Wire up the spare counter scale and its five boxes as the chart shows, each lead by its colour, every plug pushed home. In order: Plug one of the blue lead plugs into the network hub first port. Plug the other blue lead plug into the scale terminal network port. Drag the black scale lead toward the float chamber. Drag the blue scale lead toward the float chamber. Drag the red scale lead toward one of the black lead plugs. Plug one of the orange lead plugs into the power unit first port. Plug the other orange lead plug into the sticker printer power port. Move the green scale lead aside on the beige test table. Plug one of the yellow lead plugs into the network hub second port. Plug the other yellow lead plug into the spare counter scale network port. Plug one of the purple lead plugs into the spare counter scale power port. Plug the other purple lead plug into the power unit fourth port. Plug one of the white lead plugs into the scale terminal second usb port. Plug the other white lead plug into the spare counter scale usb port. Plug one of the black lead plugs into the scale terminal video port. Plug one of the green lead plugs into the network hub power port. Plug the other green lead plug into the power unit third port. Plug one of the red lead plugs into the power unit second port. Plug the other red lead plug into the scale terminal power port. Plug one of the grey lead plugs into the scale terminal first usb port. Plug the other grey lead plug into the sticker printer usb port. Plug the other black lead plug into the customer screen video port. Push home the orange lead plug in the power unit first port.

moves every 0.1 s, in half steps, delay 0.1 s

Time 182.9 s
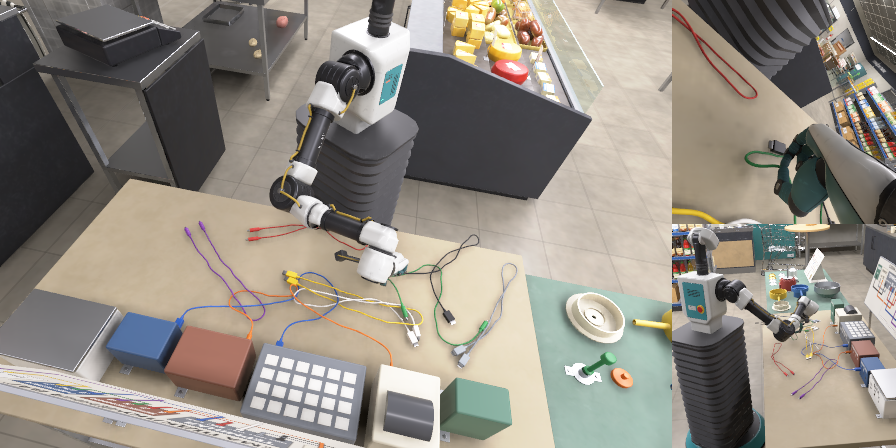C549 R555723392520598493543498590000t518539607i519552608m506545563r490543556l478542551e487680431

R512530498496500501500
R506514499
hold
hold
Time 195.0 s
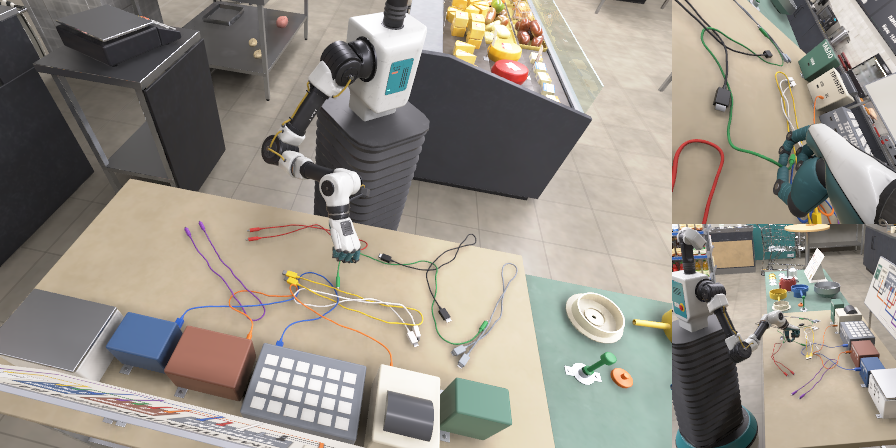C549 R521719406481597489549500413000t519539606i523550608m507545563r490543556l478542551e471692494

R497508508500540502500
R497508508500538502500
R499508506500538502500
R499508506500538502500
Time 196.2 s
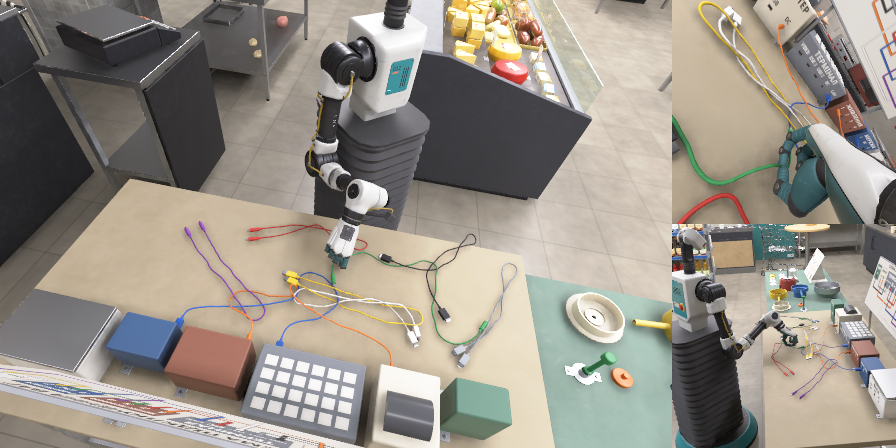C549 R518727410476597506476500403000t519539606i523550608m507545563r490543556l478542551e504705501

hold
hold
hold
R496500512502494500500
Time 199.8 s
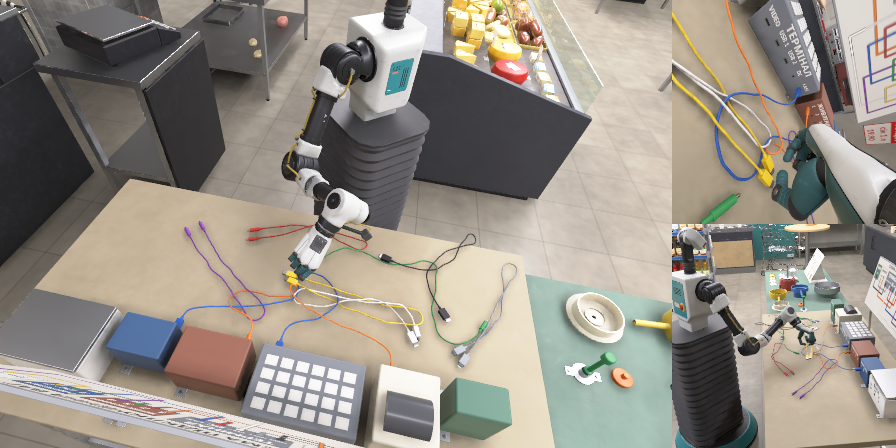C549 R492713394456589514472501404005t518533606i518562608m506544574r490540566l478539560e487694479

R502498502497500493500
R502502500495500489500
R504506501496500485500
R506512501496500483500
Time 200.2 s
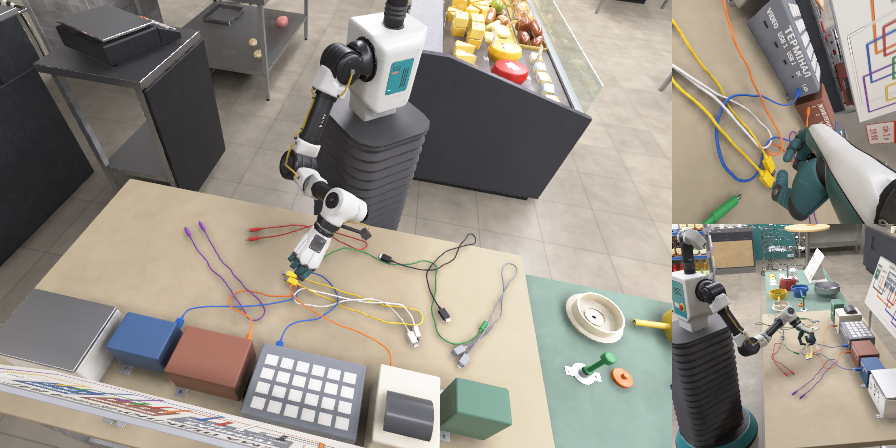C549 R492714394460591512472500404005t518533606i518562608m506544574r490540566l478539560e484693480

R508516499494500483500
R510520499494500483500
R512526500494500483500
R512530500494500483500
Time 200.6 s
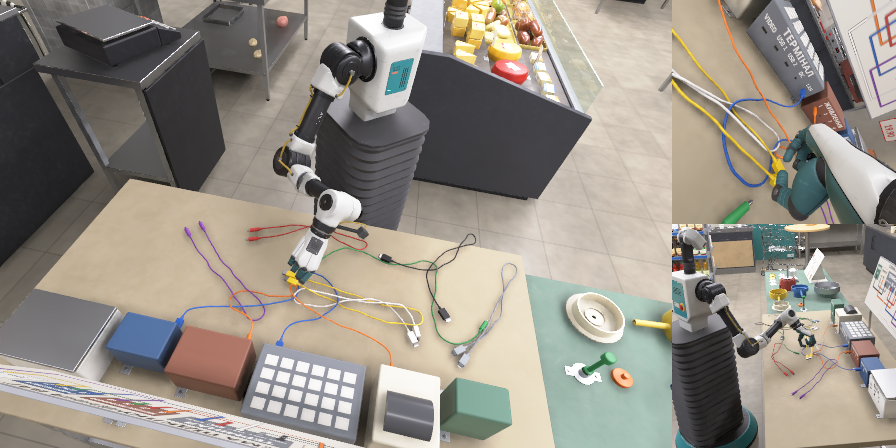C549 R494718393471595509472500404005t518533606i518562608m506544574r490540566l478539560e479692482

R510536499496500487500
R508536497497500492500
R508534499
R506526501
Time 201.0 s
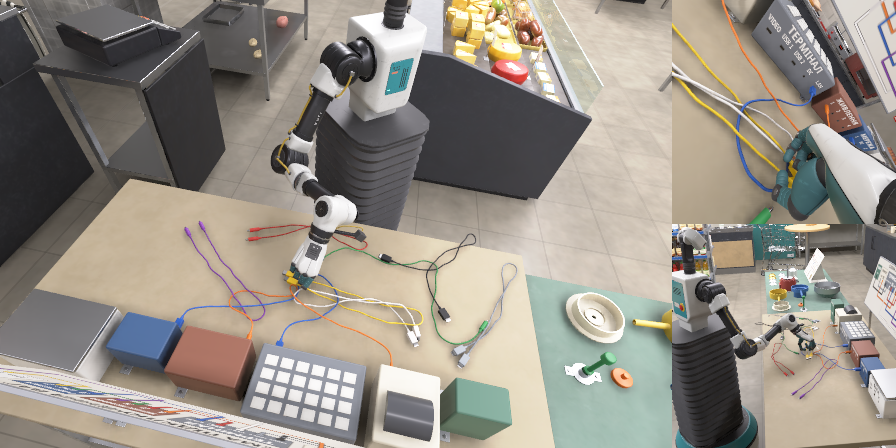C549 R496726392480598506472500404005t518533606i518562608m506544574r490540566l478539560e478693485

hold
R502504502
hold
Ri500499501
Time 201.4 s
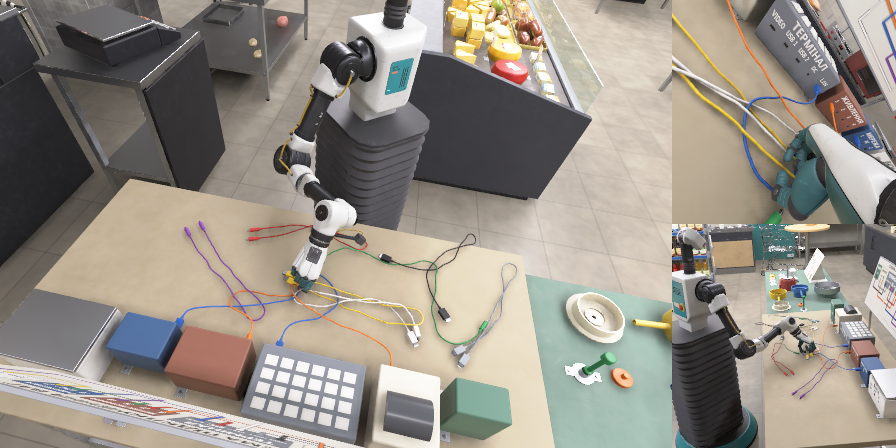C549 R496729392480598505472499404005t518533606i518562607m506544574r490540566l478539560e480694486

R502504502t500505500i501496501
hold
Ri501495500
R501504504502500500500i500497499
Ri500500499
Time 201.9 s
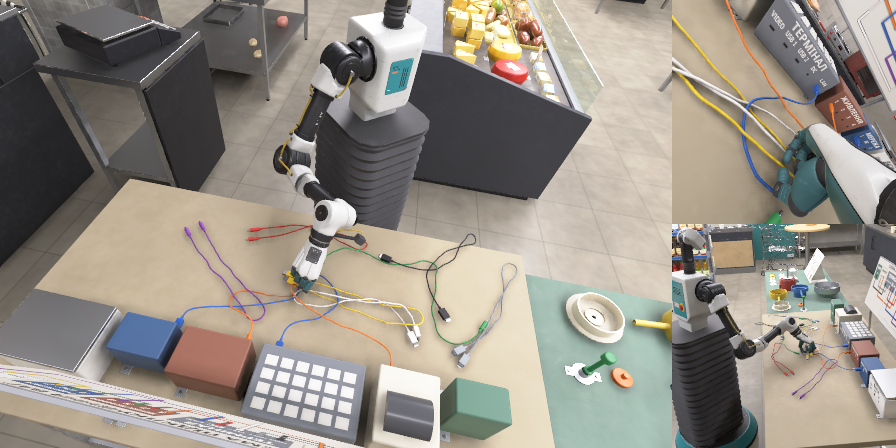C549 R496729392480598505472499404000t518538606i518559608m506544574r490540566l478539560e479694486

R503504505t500501500
Rt500501500
Rt500503500
hold
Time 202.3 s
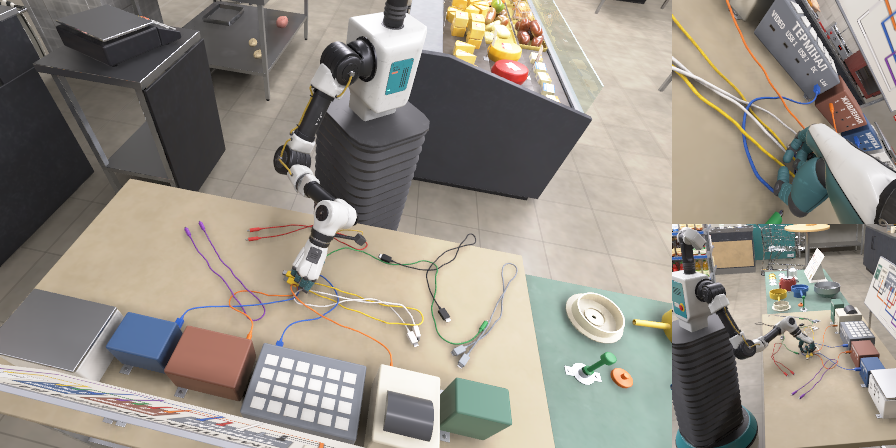C549 R496729392480598505472499404000t518538606i518560607m506544574r490540566l478539560e480694486

Rt500503500
Rt500503500
hold
Rt500503500i500500501
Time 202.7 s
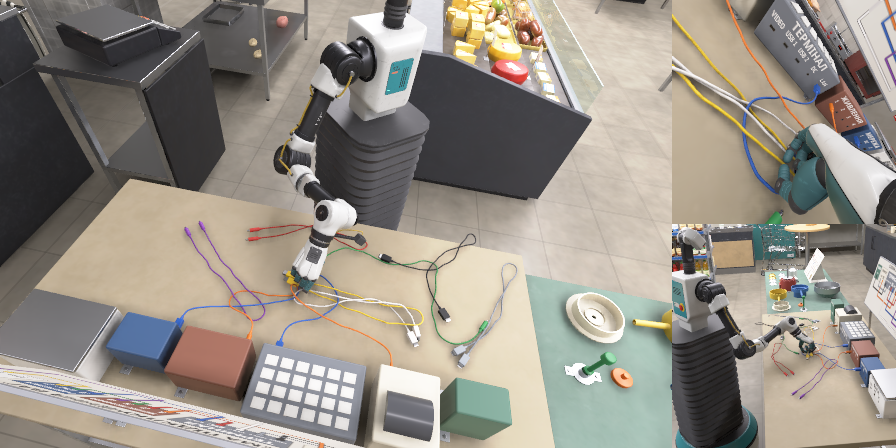C549 R496729392480598505472499404000t518542606i518560607m506544574r490540566l478539560e480694486

Rt500503500
Rt500503500
R502504502t500500499i500499499
Rt501502498i501496499m500500499r500500499l501500499
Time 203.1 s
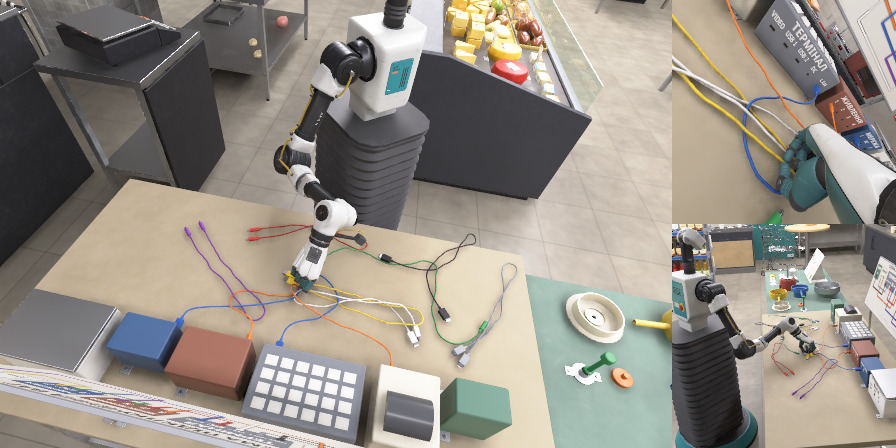C549 R497729392480598505472499404000t518545607i518560608m506544574r490540566l478539560e480694486

Rt501505497i501494498m500500497r500500497l501500497
Rt501506497i501493498
Rm500500497r500500497l501500497
Rm500500497r500500497l500500498
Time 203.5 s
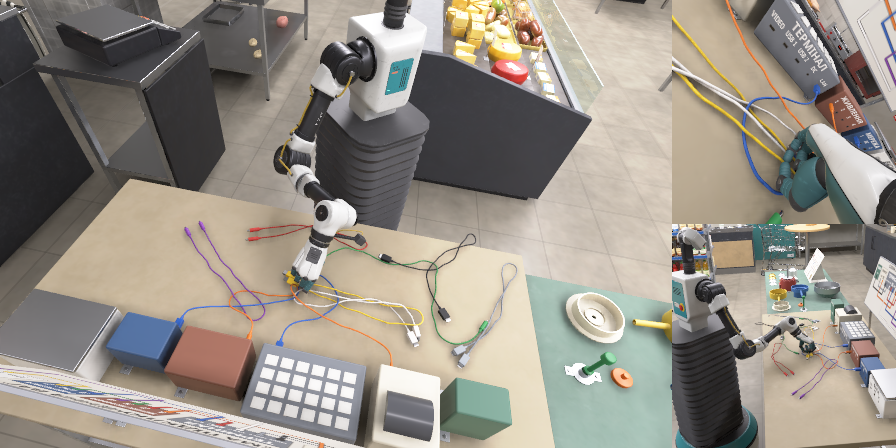C549 R496729392480598505472499404000t518545606i518559607m506544571r490540563l479539557e480694486

Rm500500497l500500498
Rm500500497r500500497l500500498
Rm500500497l500501498
Rm500500497r500501497l500501498
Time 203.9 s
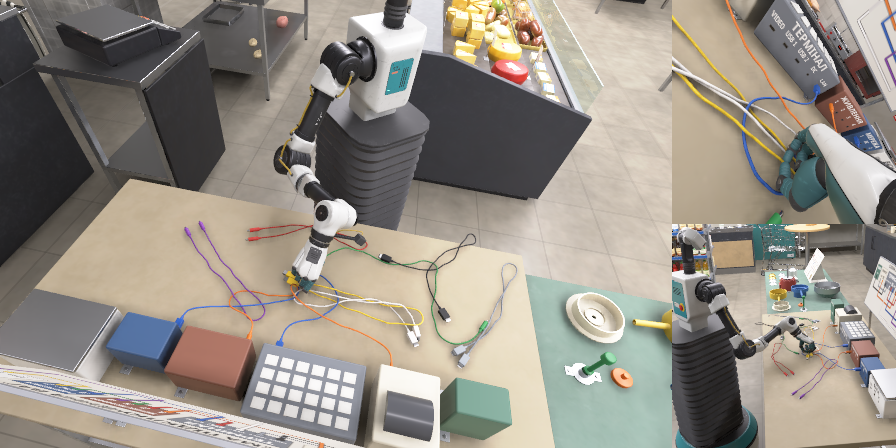C549 R496729392480598505472499404000t518545606i518559607m506544567r490540559l479540554e480694486

R501500504502504500500m500500497l500501498
R501498506502508500500m500500497r500501498l500501498
R501496508502512500500m500501498
R501496510502512500500r499501499l500501499
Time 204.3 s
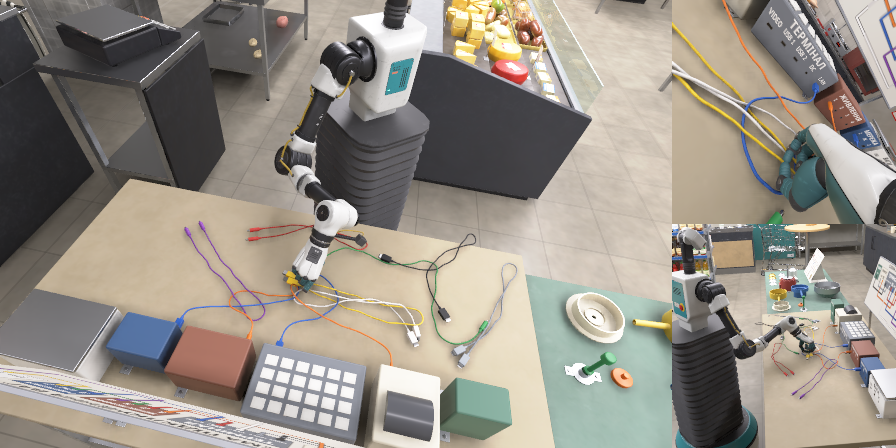C549 R497728392480598506468499405000t518545606i518559607m506544564r490541557l478541552e480694485

R500494512502512500500m500501499
R500494512500512500500r500501499
R502494512500512500500r500502499
R502496514500512500500
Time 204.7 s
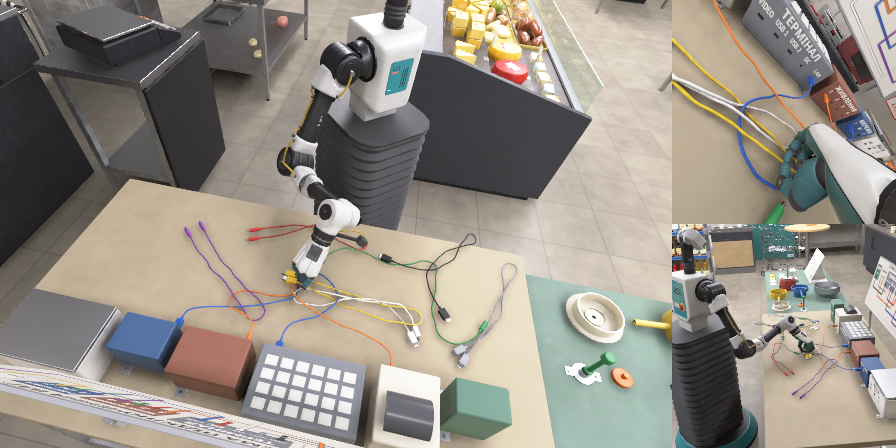C549 R496728394481598508460500408000t518545606i518559608m506545563r490542556l478542551e482695486

R502496514500512500500
R500496514500512500500
R500496512500512500500
R500496512500512500500
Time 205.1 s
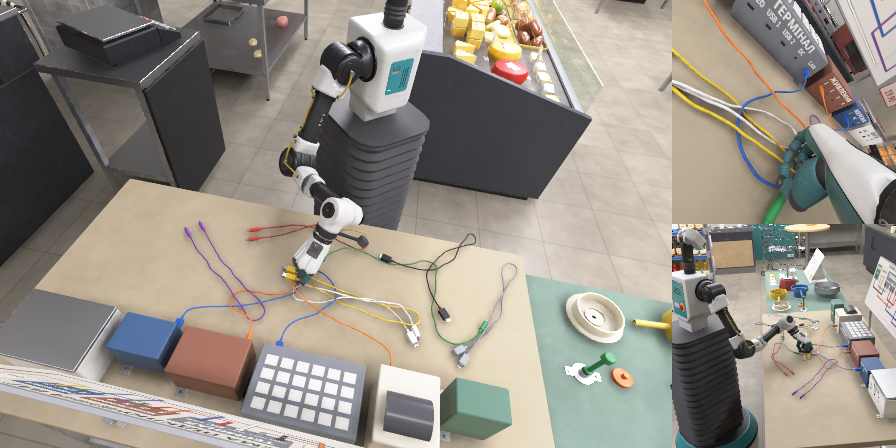C549 R497728397482598510451500413000t518545606i518559608m506545563r490543556l478542551e484696486

R501498510500512500500
R501498510502512502500
R501498506502512502500
R501498504500510500500
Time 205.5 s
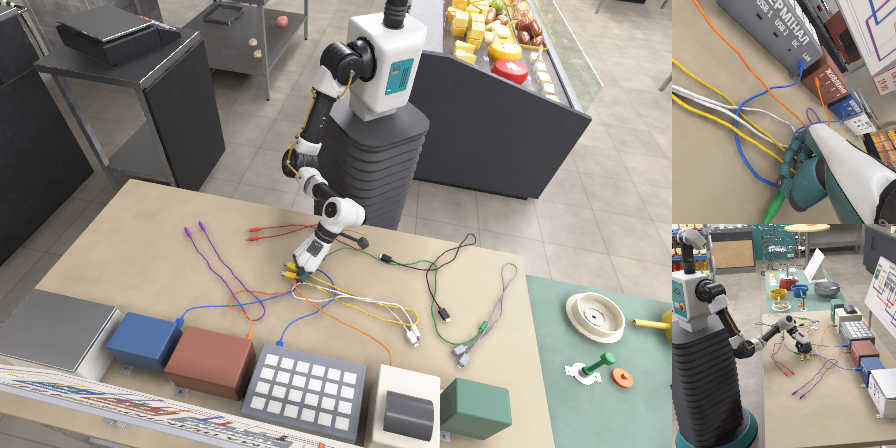C549 R496728399482598511445500417000t518545606i518559608m506545563r490543556l478542551e486697487

hold
R502496502500502500500
R502496502
hold
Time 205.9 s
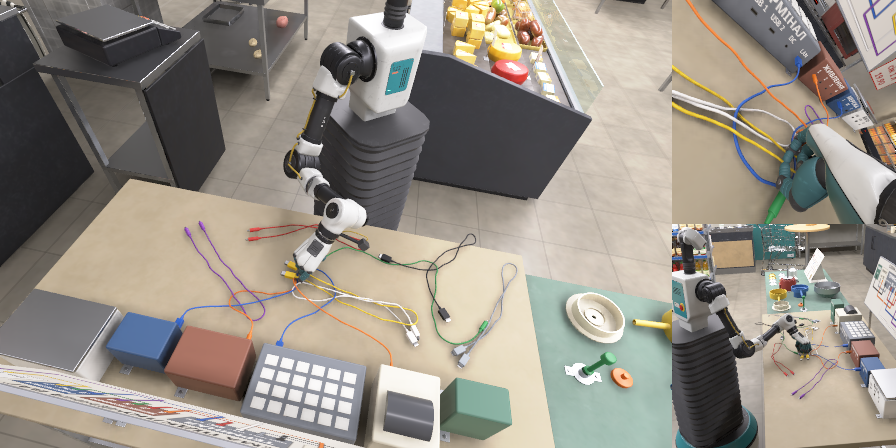C549 R497728399483598512442500419000t518545606i518559608m506545563r490543556l478542551e487697486

hold
hold
Rt500501498i500496498m500499503r500498502l500499501
Rt500493499i500500499m500499506r500496504l501498506
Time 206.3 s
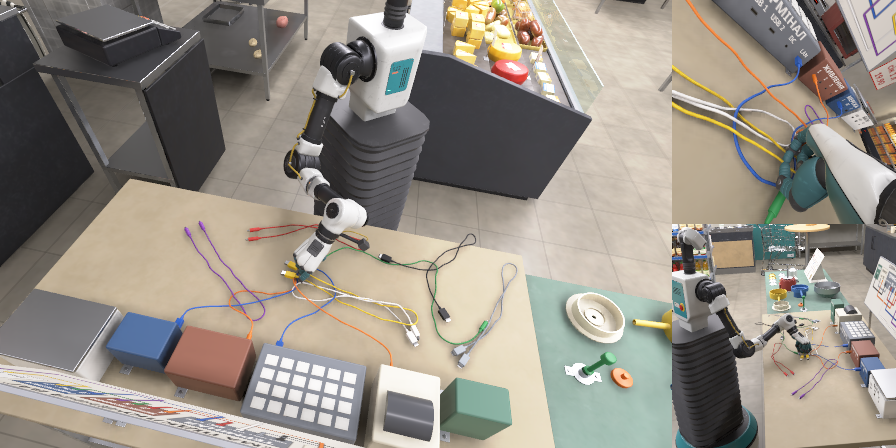C549 R497728399483598512442500419000t518544606i518558608m506545563r490543556l478542551e487697486

Rt500489500i500502500m500499510r500499506l500499506
Rt500489501i500503501m500499507r500499505l500499504
Rt500493501m500500505l500500502
R500494502t500498500r500500502l500500502
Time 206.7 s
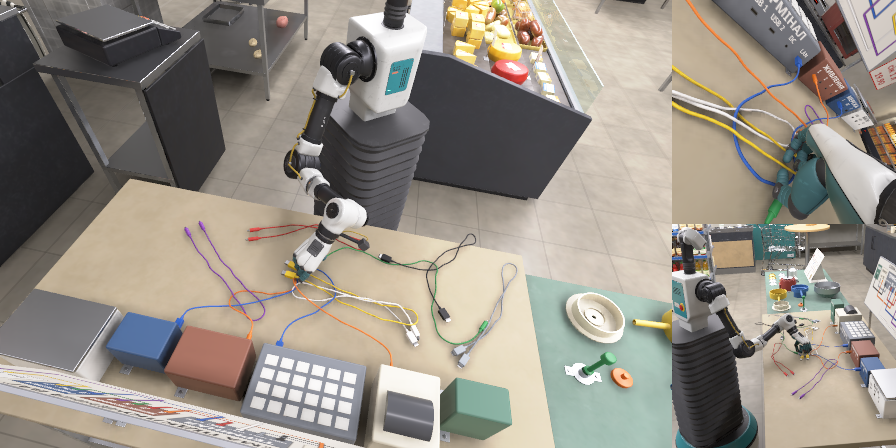C549 R497728399483598512442500419003t518534606i518561608m506543572r490541562l478540557e487697486

R500482500m500500502r500500502l501500502
R500470498r500500502
R501458494503500507500r500500502
R499452490508500513500r500500502l500499501
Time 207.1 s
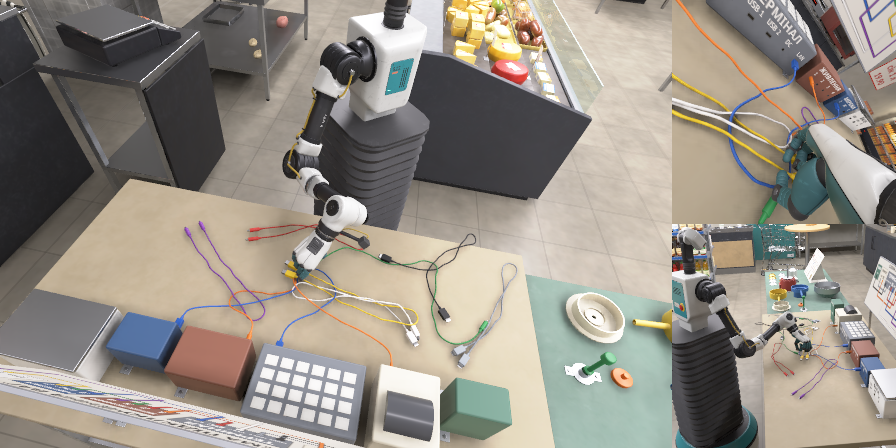C549 R496724399483598512442500419004t518533606i518561608m506543574r490540565l479540559e487697485

R500454486514500518500
R500464486515500520500
R501476492513500520500
R501486496510500516500
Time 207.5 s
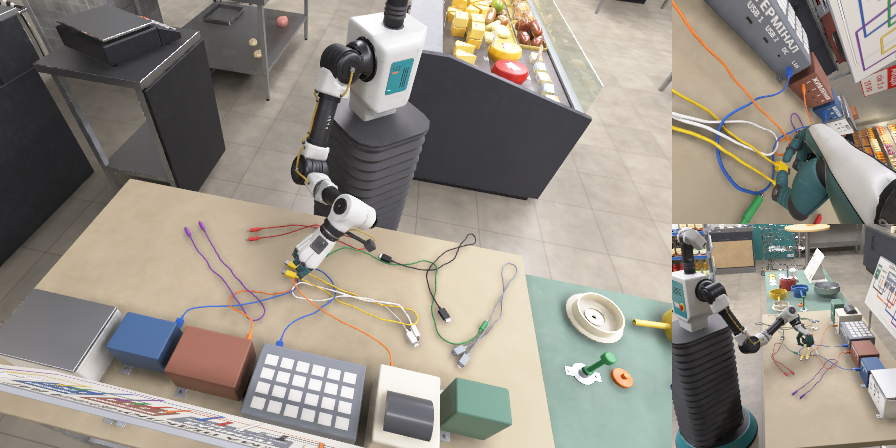C549 R496716396471593521442500419004t518533606i518561608m506543574r490540566l478539560e494696477

R500492500505500509500
hold
hold
hold
hold
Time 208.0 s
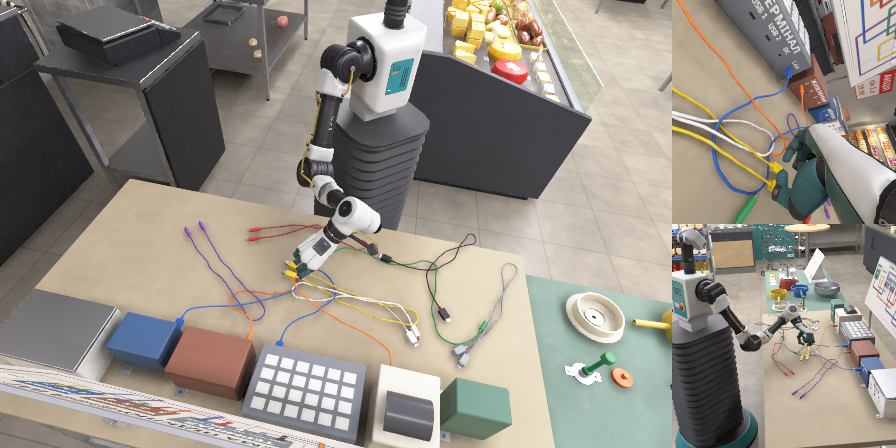C549 R495715396466591524442500419004t518533606i518561608m506543574r490540566l478539560e499696475

hold
R502496502
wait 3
Rt500496506i498505507
Rt500484515i496520516
Rt501468517i497535515
R501496504t498463511i499536507
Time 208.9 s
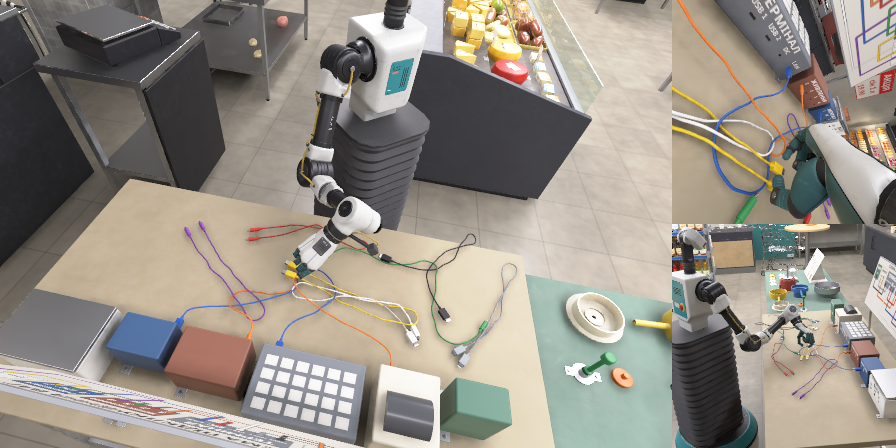C549 R495715396466591524442500419021t518523617i515575621m506543574r490540566l478539560e499696475

Rt499473503i501521500
Rt498486499i501509498
Rt498494498
hold
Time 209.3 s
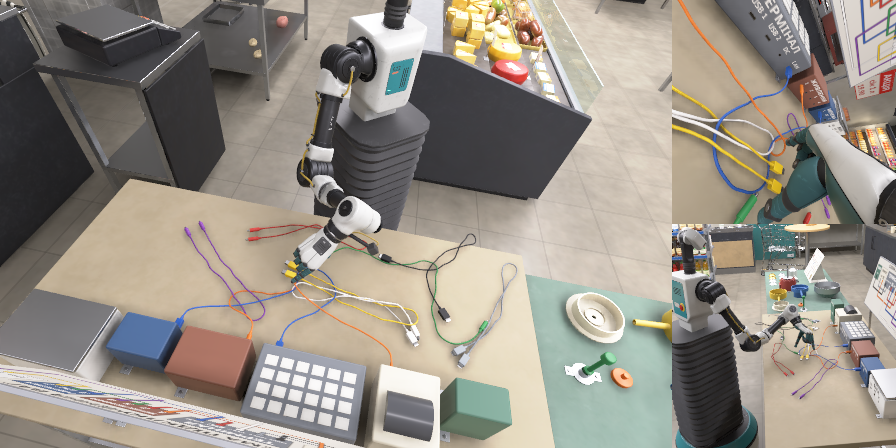C549 R495715396466591524442500419068t516489624i515601625m506543574r490540566l478539560e499696475

Rt499499500
Rt500509502i500495500
R500492502503496505500t500516502i499489500
R498486502507492509500t500514501
R494482501508488515500
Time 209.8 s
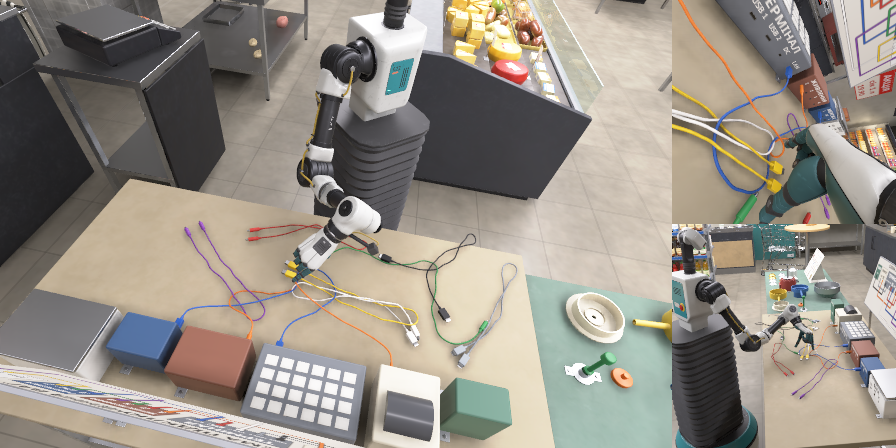C549 R495715396464590525443500418059t515496625i515595627m506543574r490540566l478539560e499696475

R488482500512486518500t500505499i500493499
R480482499513484522500t500510500i501489500
R474482498511482524500t500511500i500488500
R478490499511482522500t500510500i500488500
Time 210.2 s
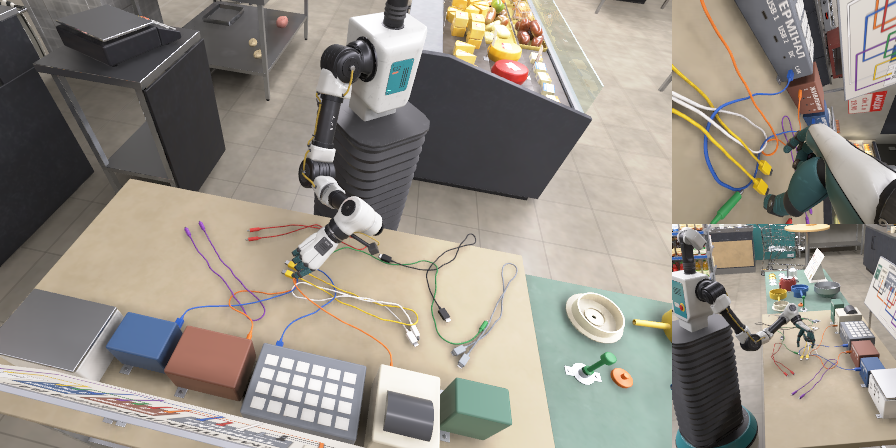C549 R492711396451583528451500413041t515507625i515584625m506543574r490540566l478539560e500696474

R484498500509484520500t500509500i500489500
R490504501508488517500t500509500i500495500
R495506503504490513500t500501500
R500504502503494507500t500503499i500493499m500500499r500500499l501500499
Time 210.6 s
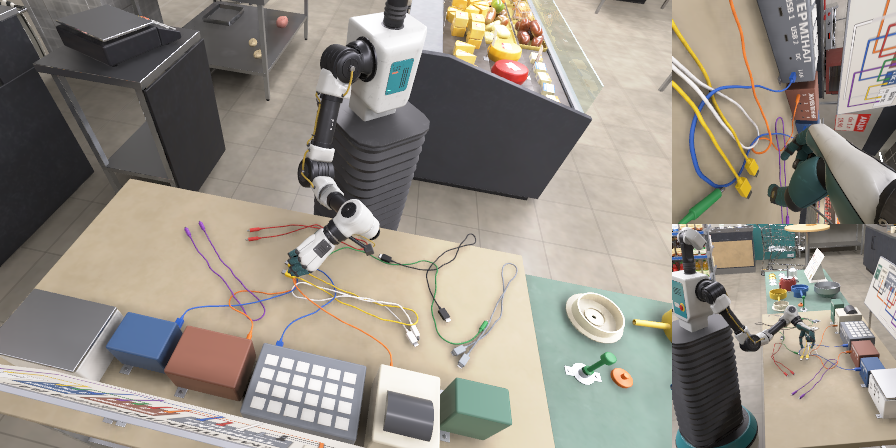C549 R488711395437573527461500408023t515520625i515571625m506543574r490540566l478539560e500696476

Rt500504500i500498500m500501500r500499500l501500500
Rt500505499i500497499m500500499r500500499
Rt500503500i500502500m500500501r500500501
R500498502t500503500i500498500
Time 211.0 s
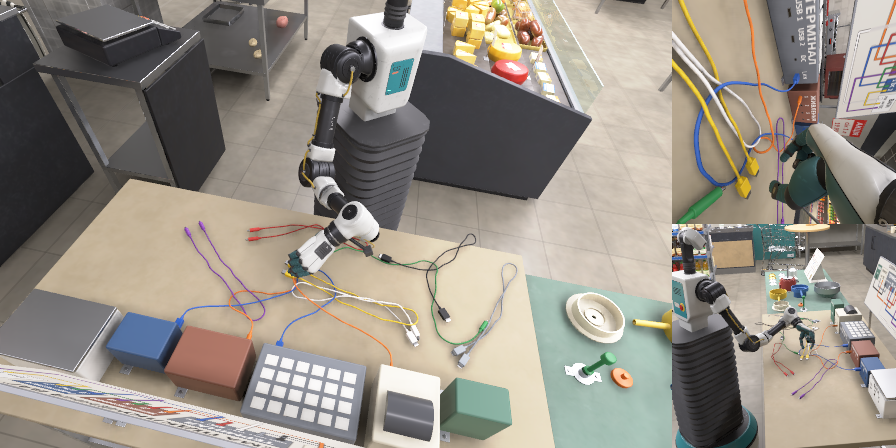C549 R487712395434571526463501407016t515524624i515568625m506544574r490540566l479539560e500697476

R497512504498506500500t500503500i500497500m499500500r500501500
R493530503498510500500t500502500i500498500m499500500r500501500
R493546503500510500500t500503500i500498500m500500499r500500499
R493552503500508500500t500499500i500501500m501500500r500499500
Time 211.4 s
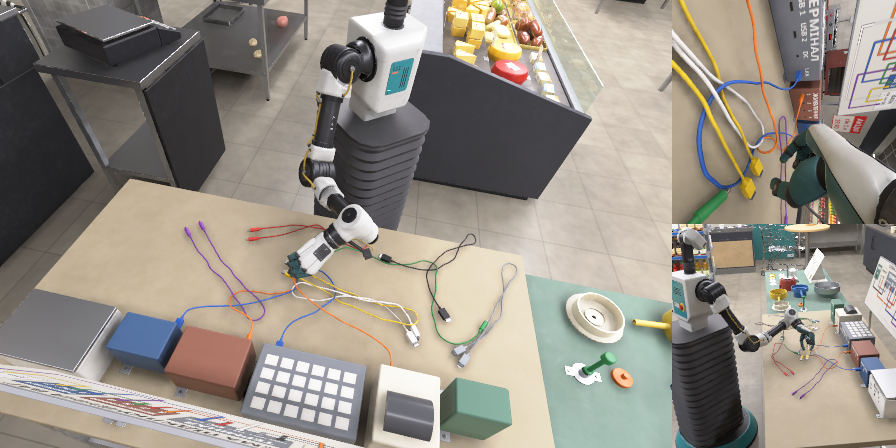C549 R486716395436571529459500409013t515527624i515566625m506543574r490541566l479539560e501697477

R497544504t500504499i500497499r500500499l500500499
R499530504t500499500i499500500m500500501r500500501l500501500
R499518504
Rt504494502
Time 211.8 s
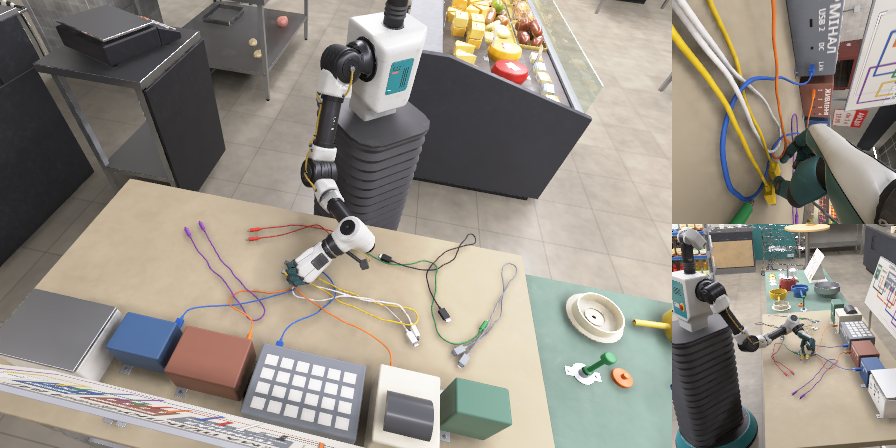C549 R486724396436571531457500410009t513530623i515566625m507543574r490540566l479539559e502698478

Rt501498501i500501501
Ri500501501r500500499l500499500
hold
Rt501505500i501494500
